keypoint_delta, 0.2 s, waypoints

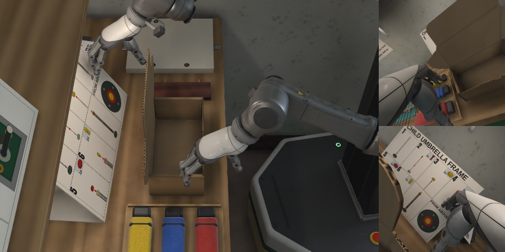R -192 1111 1118, 0 100 0, -98 0 -18, 104, tips 9 -10 133, 25 112 135, 7 113 135, -11 113 131. L 44 1121 792, 0 100 0, 99 0 17, 104, tips 9 10 133, 25 -112 135, 7 -113 135, -11 -113 131. Base. Camera 1993, -1 77 63, 100 1 0

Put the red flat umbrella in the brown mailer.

R498500504500500500500500498 L500500500500500500500500500 B499507496
